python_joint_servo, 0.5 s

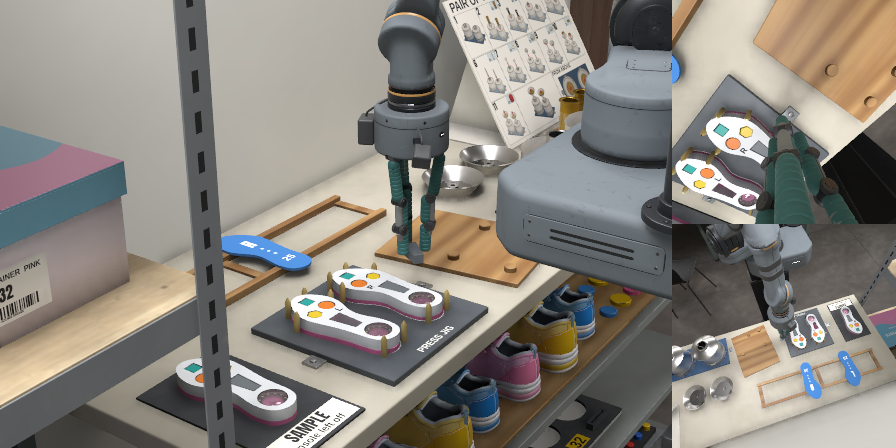R joints 70 -92 42 126 -4 14 24, 392 -37 76, -1 0 -100, -9 -100 1, 22. Torso joints 875. Camera -386 1154 740, 55 -73 -41, -80 -60 -2
arm.servo_j([1.222, -1.602, 0.736, 2.197, -0.074, 0.249, 0.422])
arm.gripper.move(0.022)
torso.move(0.875)

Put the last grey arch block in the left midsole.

arm.servo_j([1.027, -1.676, 0.754, 2.130, -0.069, 0.307, 0.284])
arm.gripper.move(0.017)
